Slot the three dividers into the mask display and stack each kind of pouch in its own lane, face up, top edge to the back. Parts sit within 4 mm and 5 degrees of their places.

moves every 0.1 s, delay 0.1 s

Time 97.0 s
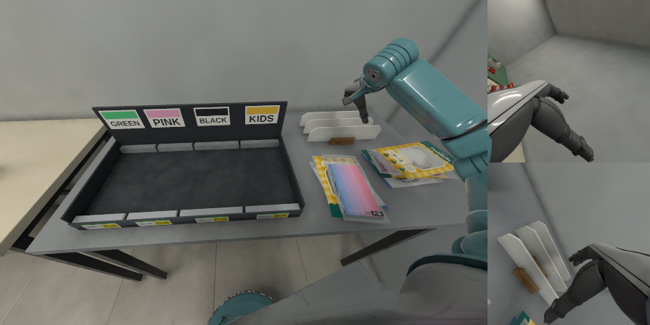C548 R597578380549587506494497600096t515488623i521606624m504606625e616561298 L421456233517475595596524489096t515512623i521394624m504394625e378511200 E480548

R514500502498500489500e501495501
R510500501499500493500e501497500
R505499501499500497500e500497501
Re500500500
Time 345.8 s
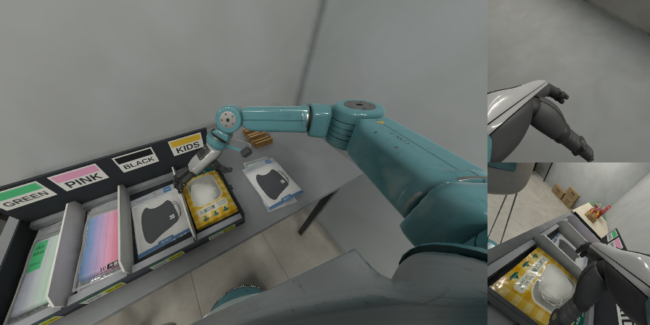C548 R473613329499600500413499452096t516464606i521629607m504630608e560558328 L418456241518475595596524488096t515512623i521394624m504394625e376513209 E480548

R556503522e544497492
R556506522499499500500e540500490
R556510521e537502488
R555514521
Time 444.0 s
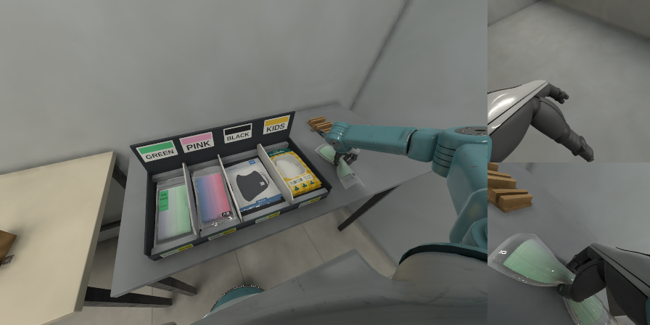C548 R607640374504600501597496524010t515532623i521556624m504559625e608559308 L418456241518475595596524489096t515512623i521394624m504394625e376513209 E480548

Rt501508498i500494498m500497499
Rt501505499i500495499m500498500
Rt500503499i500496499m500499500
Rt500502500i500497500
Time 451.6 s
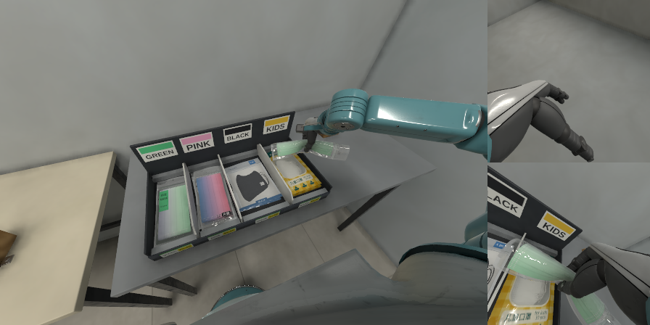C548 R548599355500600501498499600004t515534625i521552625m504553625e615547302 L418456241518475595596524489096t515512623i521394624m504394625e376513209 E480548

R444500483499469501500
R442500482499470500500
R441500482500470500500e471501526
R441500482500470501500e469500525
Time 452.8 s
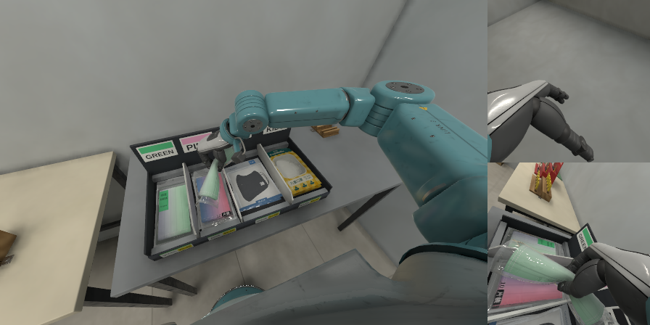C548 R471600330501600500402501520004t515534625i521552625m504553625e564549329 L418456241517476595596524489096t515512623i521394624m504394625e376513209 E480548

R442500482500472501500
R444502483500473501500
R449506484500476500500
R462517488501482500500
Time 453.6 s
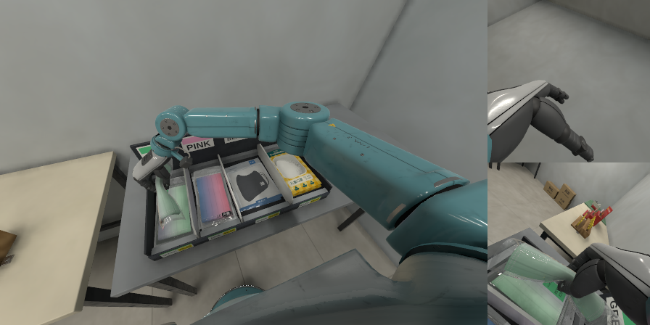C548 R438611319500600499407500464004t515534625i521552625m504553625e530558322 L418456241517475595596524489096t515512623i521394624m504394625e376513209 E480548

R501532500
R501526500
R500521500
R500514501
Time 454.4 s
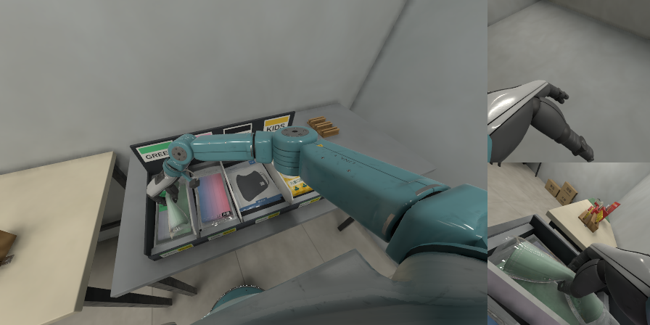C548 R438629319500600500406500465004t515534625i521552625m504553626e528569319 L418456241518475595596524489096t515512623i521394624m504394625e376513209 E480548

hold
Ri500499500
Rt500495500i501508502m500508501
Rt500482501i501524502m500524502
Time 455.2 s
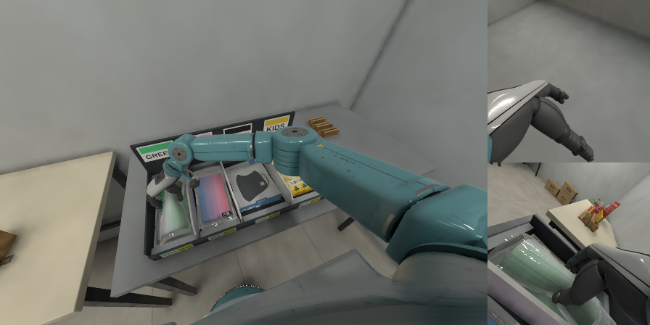C548 R438629319500600500406500465058t515510625i521583627m504583626e528569319 L418456241518475595596524489096t515512623i521394624m504394625e376513209 E480548

Rt500499500
Rt500503500
hold
hold
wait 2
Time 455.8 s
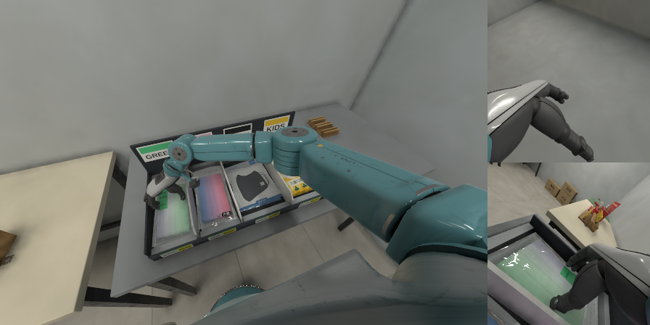C548 R438629319500600500406500465068t515505624i521588626m504588625e528569319 L418456241518475595596524489096t515512623i521394624m504394625e376513209 E480548

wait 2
R500497500
R500492500
R500484500
R500477500
R500468500e503480507
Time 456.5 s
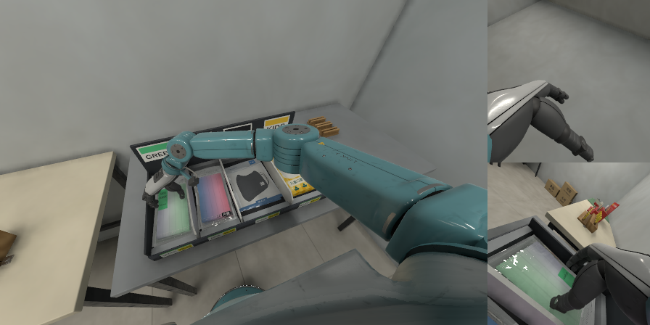C548 R438624319500600500406500465068t515505624i521588626m504588625e529566320 L418456241518475595596524489096t515512623i521394624m504394625e376513209 E480548

R500463500e503476507
R500469500
R500479500500500500500
R500489500
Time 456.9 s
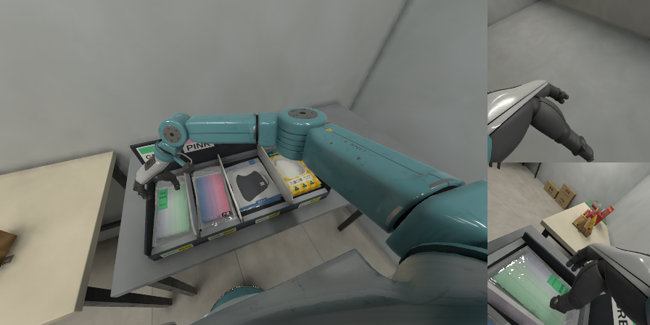C547 R438611319500600500406500465068t515505624i521588626m504588625e530558323 L418456241518475595596524489096t515512623i521394624m504394625e376513209 E480548

hold
R500500500
hold
hold
R500507500
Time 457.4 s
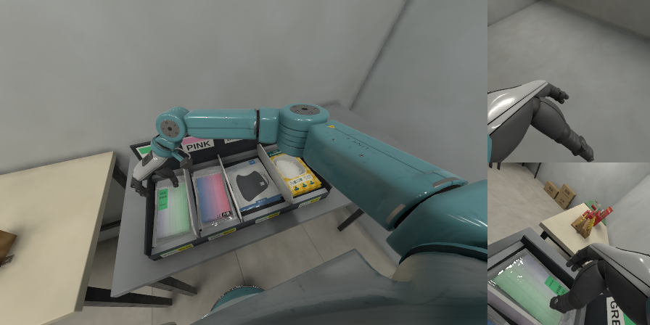C548 R438609319500600500406500465068t515505624i521588626m504588625e530558323 L418456241518475595596524489096t515512623i521394624m504394625e376513209 E480548

R501515500500501500500
R501526500
R502533501500502500500
R502536500500502500500
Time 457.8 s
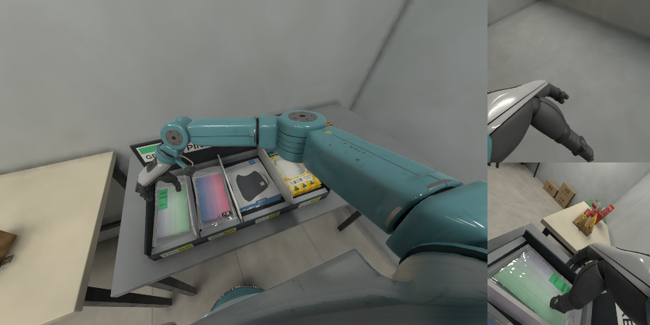C548 R438617319500600500406500466068t515505624i521588626m504588625e530561322 L418456241518475595596524489096t515512623i521394624m504394625e376513209 E480548

R502533500500502500500
R501527500
R500521500e497508496
R500515500
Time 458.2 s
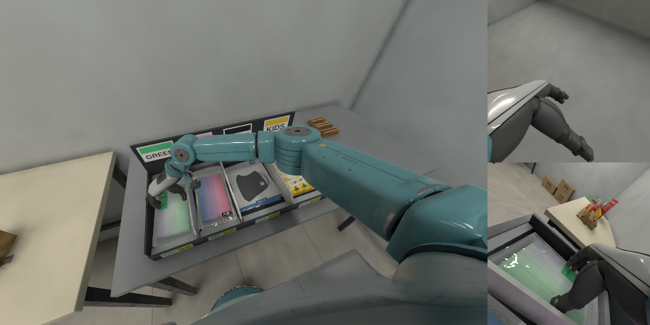C548 R438631319500600500405500468068t515505624i521588626m504588625e530570319 L418456241518475595596524489096t515512623i521394624m504394625e376513209 E480548

R500509500
R500505500
Rm501500500
hold
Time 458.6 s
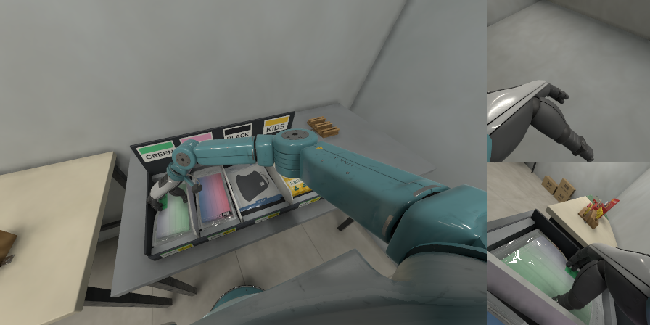C548 R438634319500600500405500468068t515505624i521588625m505589625e529570319 L418456241518475595596524489096t515512623i521394624m504394625e376513209 E480548

Ri501500499
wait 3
R501502500
R501503500m499499500
Ri500501501
hold
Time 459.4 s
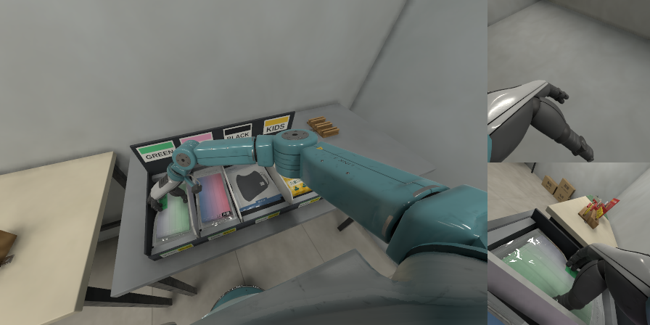C547 R438634319500600500405500468068t515505624i521588625m504588625e529571319 L418456241518475595596524489096t515512623i521394624m504394625e376513209 E480548

hold
hold
Rm500499501
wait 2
R501503500t501499501
R501504500
Rm501500500
Rt500499500m501499500
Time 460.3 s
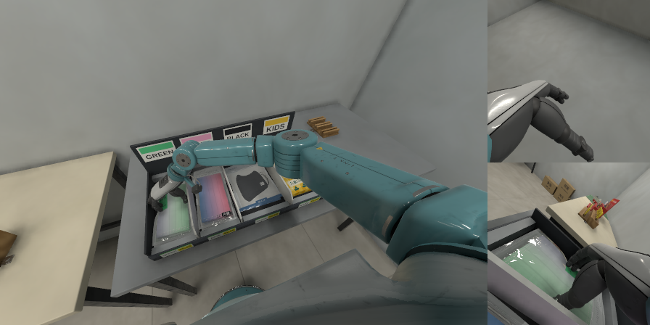C547 R438634319499600500405499468069t515505625i521588626m504588626e529571319 L418456241518475595596524489096t515512623i521394624m504394625e376513209 E480548

Rt500504500i500498500m500498499
Rt500510500i500494500m500496499
Rt500515499i499491500m500494499
Rt500511499
Rm500495500
Ri500495499m500494500
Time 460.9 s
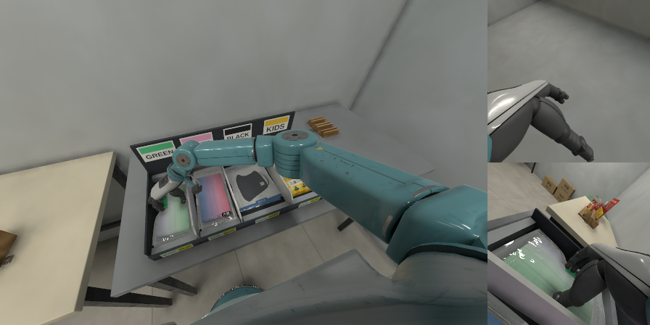C547 R438634319500600500405500468053t515515625i521582626m504584625e529571319 L418456241518475595596524489096t515512623i521394624m504394625e376513209 E480548

Rt500501500
R500503500500499499500t500499500i501499500m500498500
R499503500500498499500t500494501i501506501m500505501
R499503500500497500500t500490500i500511500m500509500
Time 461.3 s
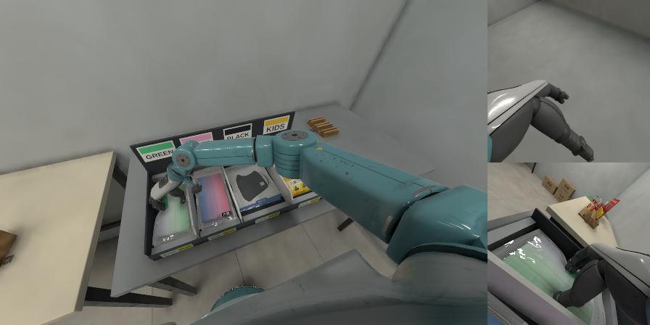C547 R438634319500600500406500467052t515513624i521579625m504581625e528571318 L418456241518475595596524489096t515512623i521394624m504394625e376513209 E480548

R498503500500496500500t500491500i500510500m500509500
R498503500500496499500t500492499i500509499m500507500
R498503500500496499500i500507500
Rm500505500
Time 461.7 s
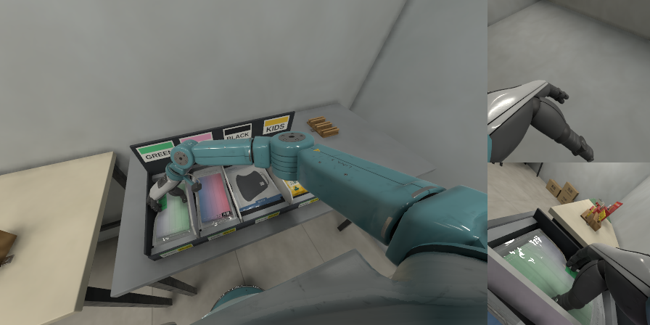C548 R437634319500600500407500463070t515504624i521590625m504588625e527571317 L418456241518475595596524489096t515512623i521394624m504394625e376513209 E480548

Rt500497500m500505500
R498500498t499498500m500505500
R498496498i500499500m500505500
R498486498t499500500i500498500m500506500
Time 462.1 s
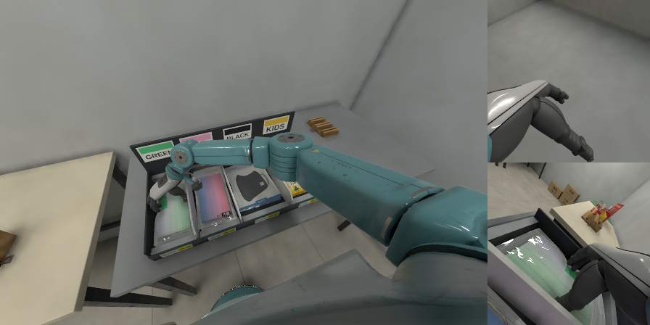C548 R437634319499600500408499461075t516501624i521594625m504589625e527572317 L418456241518475595596524489096t515512623i521394624m504394625e376513209 E480548

R498473499i500497500
R498460499t500502500
R499452499e504473510
R500458500i500499500m500498500e503475508
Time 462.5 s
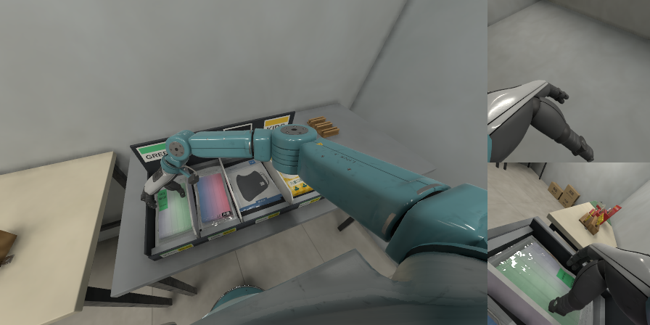C548 R437624319500600500408500461076t515501624i521591625m504594625e528566319 L418456241518475595596524489096t515512623i521394624m504394625e376513209 E480548

R501470500m500496500e502482505
R500484500
hold
R500500500
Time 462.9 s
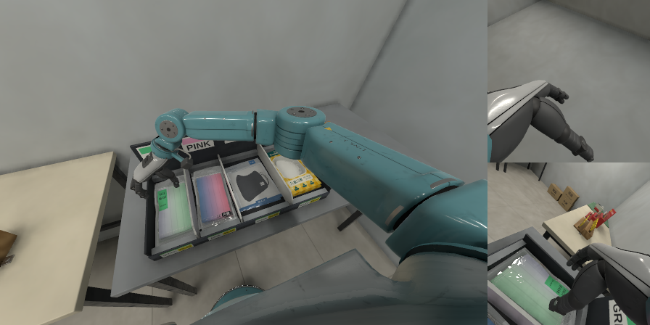C548 R437610319500600500408500461073t515502624i521590625m504591625e528558322 L418456241518475595596524489096t515512623i521394624m504394625e376513209 E480548

hold
hold
R500500500
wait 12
R503493499i500501500
R506485498t500494500i500506500m500506500
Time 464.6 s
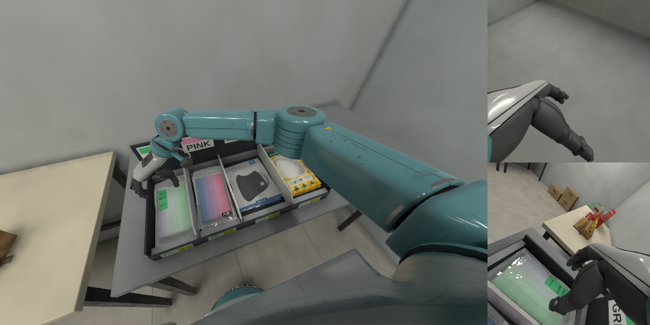C548 R437610319500600500408500461073t515503624i521590625m504591625e529558322 L418456241518475595596524489096t515512623i521394624m504394625e376513209 E480548

R512473497t500489500i500512500m500512500
R518464496t500486499m500514500
R526463495499500502500i500506500
R534469494498500504500i500504499e540487511
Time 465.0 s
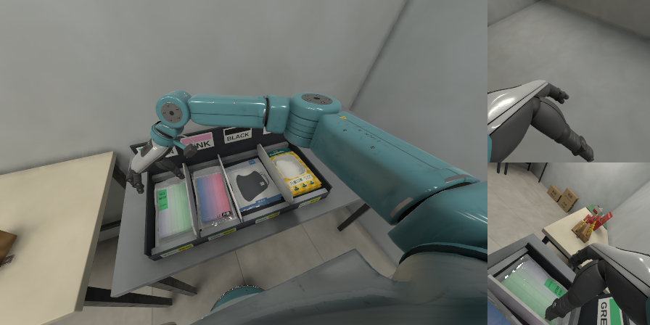C548 R443597317500600500408500461096t515490624i521603625m504604626e534553325 L418456241518475595596524488096t515512623i521394624m504394625e376513209 E480548

R543478495498500505500e550493509
R550487496497499506500e558502505
R553491496496499507500e562507500
R553492496496500507500
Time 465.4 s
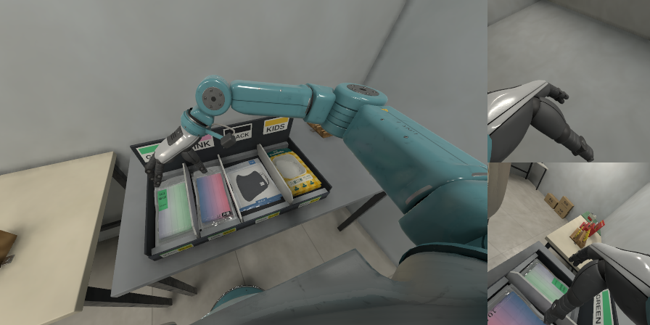C548 R465588315489599496409489461096t515487623i521606624m504606626e562551329 L418456241518475595596524488096t515512623i521394624m504394625e376513209 E480548

R553491496497500507500
R554492496497500507500
R554492496497500507500
R553492496496499507500
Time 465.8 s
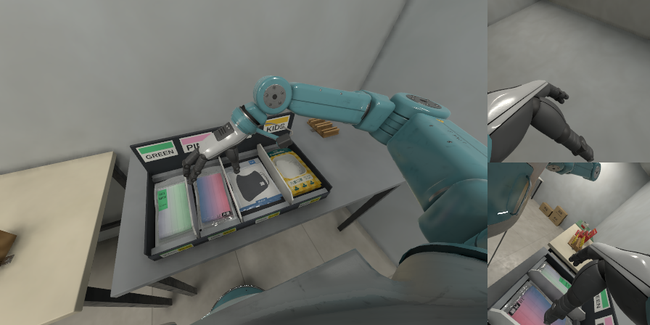C548 R485584314480598493410479462096t515487623i521606624m504606626e582553324 L418456241518475595596524488096t515512623i521394624m504394625e376513209 E480548

R551492496496499507500e553498468
R546493497497500507500
R535495498498500505500
R522498499498500503500
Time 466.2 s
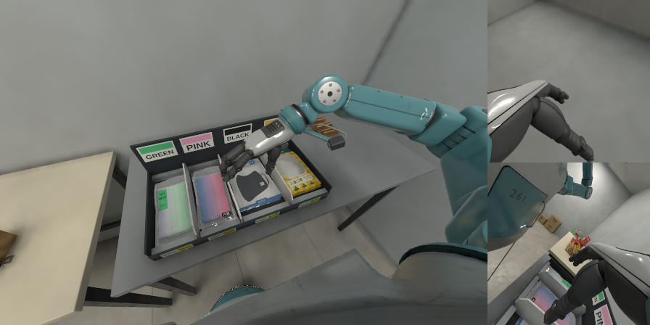C547 R507581312469594489413467463096t515487623i521606624m504606626e609553309 L418456241518475595596524488096t515512623i521394624m504394625e376513209 E480548

R510499500
hold
hold
hold
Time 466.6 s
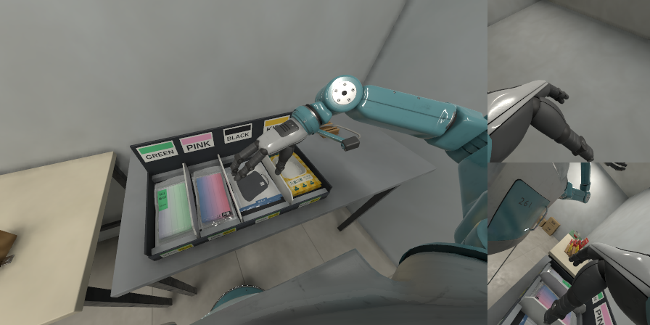C548 R509581312468594488414466463096t515487623i521606624m504606626e611553306 L418456241518475595596524489096t515512623i521394624m504394625e376513209 E480548

hold
hold
hold
hold
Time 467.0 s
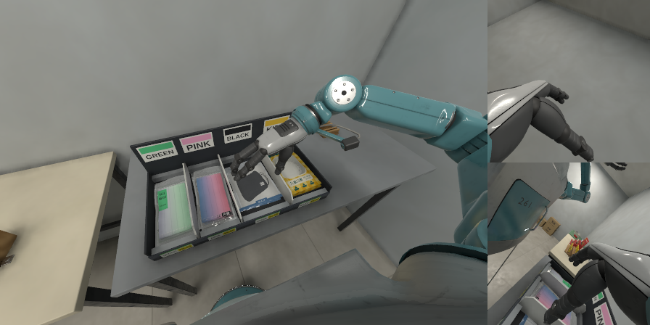C548 R509581312468594488414466463096t515487623i521606624m504606626e611553306 L418456241518475595596524489096t515512623i521394624m504394625e376513209 E480548

hold
hold
hold
hold
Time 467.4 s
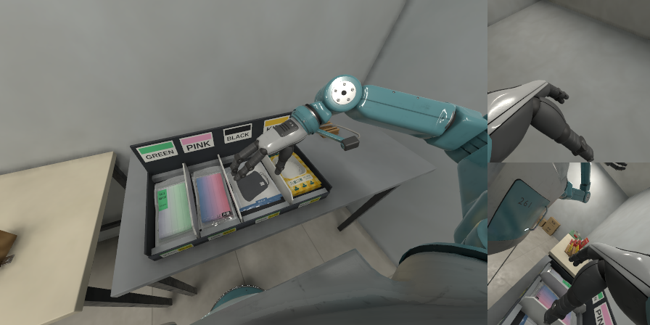C548 R509581312468594488414466463096t515487623i521606624m504606626e611553306 L418456241518475595596524489096t515512623i521394624m504394625e376513209 E480548

done
